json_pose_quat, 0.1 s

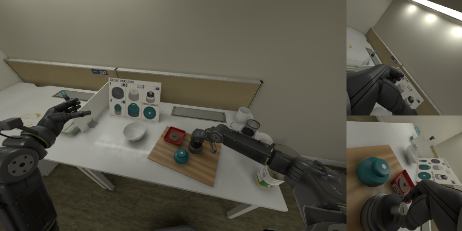R 546 -195 94, 28 -13 -95, 47 88 2, 16, tips 13 18 104, 12 56 105, 5 37 53, -9 35 47, -18 35 43. L 477 254 459, 67 -73 -11, -73 -68 4, 81, tips 13 10 103, 18 -89 104, 3 -89 105, -11 -90 102, -24 -88 86. Base. Camera 135 -9 718, 72 -8 -69, -11 -99 0
{"right": {"position": [0.546, -0.195, 0.094], "rotation": [0.156, 0.243, 0.957, -0.031], "gripper": 0.016, "thumb": [0.013, 0.018, 0.104], "index": [0.012, 0.056, 0.105], "middle": [0.005, 0.037, 0.053], "ring": [-0.009, 0.035, 0.047], "little": [-0.018, 0.035, 0.043]}, "left": {"position": [0.477, 0.254, 0.459], "rotation": [0.283, 0.688, -0.286, 0.604], "gripper": 0.081, "thumb": [0.013, 0.010, 0.103], "index": [0.018, -0.089, 0.104], "middle": [0.003, -0.089, 0.105], "ring": [-0.011, -0.090, 0.102], "little": [-0.024, -0.088, 0.086]}, "base": [0.000, 0.000, 0.000]}

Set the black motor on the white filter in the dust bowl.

{"right": {"position": [0.545, -0.196, 0.087], "rotation": [0.165, 0.247, 0.955, -0.004], "gripper": 0.000, "thumb": [0.015, 0.039, 0.098], "index": [0.015, 0.035, 0.098], "ring": [-0.009, 0.035, 0.048]}, "left": {"position": [0.476, 0.254, 0.459], "rotation": [0.282, 0.688, -0.287, 0.604]}}
